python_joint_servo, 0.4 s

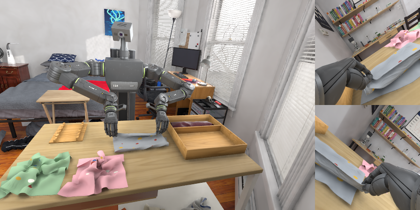R joints 98 32 -121 115 21 -67 113, 560 -72 45, 34 7 -94, 94 0 34, 0, tips 11 36 104, 18 42 106, 3 39 106, -11 39 102, -24 40 92. L joints 59 55 -76 118 18 -56 81, 559 155 46, 33 -20 -92, -94 0 -33, 0, tips 15 -44 101, 20 -50 107, 3 -40 103, -11 -39 102, -23 -41 92. Torso joints 629. Base. Camera 1273 -71 499, -89 26 -37, 25 96 8
right.servo_j([1.705, 0.551, -2.104, 2.002, 0.369, -1.172, 1.968])
right.gripper.move(0.000)
right.move_thumb(0.011, 0.036, 0.104)
right.move_index(0.018, 0.042, 0.106)
right.move_middle(0.003, 0.039, 0.106)
right.move_ring(-0.011, 0.039, 0.102)
right.move_little(-0.024, 0.040, 0.092)
left.servo_j([1.037, 0.959, -1.321, 2.064, 0.316, -0.981, 1.409])
left.gripper.move(0.000)
left.move_thumb(0.015, -0.044, 0.101)
left.move_index(0.020, -0.050, 0.107)
left.move_middle(0.003, -0.040, 0.103)
left.move_ring(-0.011, -0.039, 0.102)
left.move_little(-0.023, -0.041, 0.092)
torso.move(0.629)
base.move(0.000, 0.000, 0.000)

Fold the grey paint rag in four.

right.servo_j([1.776, 0.559, -2.060, 2.001, 0.477, -1.161, 1.897])
right.move_thumb(0.019, 0.073, 0.077)
right.move_index(0.015, 0.018, 0.093)
right.move_middle(0.005, 0.026, 0.098)
left.servo_j([1.094, 1.004, -1.273, 2.058, 0.470, -0.894, 1.360])
left.move_thumb(0.019, -0.070, 0.082)
left.move_index(0.016, -0.024, 0.093)
left.move_middle(0.004, -0.035, 0.100)
